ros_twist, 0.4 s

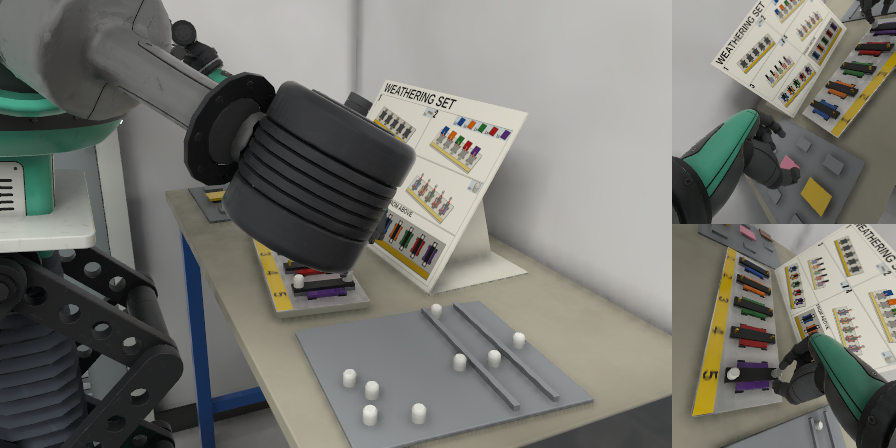R 400 -63 58, 1 0 -100, 63 78 0, 8, tips 15 31 124, 16 64 126, 7 44 66, -10 42 59, -22 40 53. L 371 386 155, 0 0 -100, -86 50 0, 35, tips 15 -12 124, 15 -81 126, 7 -43 74, -10 -40 66, -21 -39 60. Base. Camera 65 -768 413, 39 85 -35, 91 -41 0

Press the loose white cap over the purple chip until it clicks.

right_twist: {linear: {x: -0.006, y: -0.018, z: -0.018}, angular: {x: 0.00, y: 0.00, z: 0.00}}
right_gripper: {position: 0.009}
right_thumb: {thumb_x: 0.000, thumb_y: -0.002, thumb_z: 0.000}
right_index: {index_x: -0.002, index_y: 0.001, index_z: 0.000}
right_middle: {middle_x: -0.001, middle_y: -0.001, middle_z: 0.008}
right_ring: {ring_x: 0.000, ring_y: -0.001, ring_z: 0.007}
right_little: {little_x: 0.000, little_y: -0.001, little_z: 0.006}
left_twist: {linear: {x: 0.000, y: 0.000, z: 0.000}, angular: {x: 0.00, y: 0.00, z: 0.00}}
left_gripper: {position: 0.035}
left_thumb: {thumb_x: 0.000, thumb_y: 0.000, thumb_z: 0.000}
left_index: {index_x: 0.000, index_y: 0.000, index_z: 0.000}
left_middle: {middle_x: 0.000, middle_y: 0.000, middle_z: 0.000}
left_ring: {ring_x: 0.000, ring_y: 0.000, ring_z: 0.000}
left_little: {little_x: 0.000, little_y: 0.000, little_z: 0.000}
cmd_vel: {linear: {x: 0.000, y: 0.000}, angular: {z: 0.000}}
